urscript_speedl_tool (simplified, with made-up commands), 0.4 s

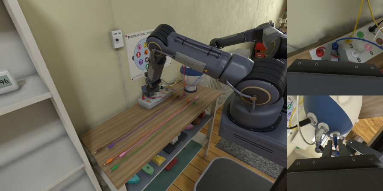R 408 347 1046, -62 31 -72, 69 65 -32, 18. L -13 512 904, -15 74 65, 97 0 23, 18. Base. Camera 577, -5 50 86, 100 9 0

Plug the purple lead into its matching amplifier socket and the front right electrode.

right: speedl(in_tool([-0.060, -0.033, -0.099, -0.07, 0.22, 0.07]), a=5)
right: rq_move(214)
left: speedl(in_tool([0.008, 0.007, -0.128, 0.00, -0.10, 0.08]), a=5)
left: rq_move(213)
set_base([0.000, 0.000, 0.000])
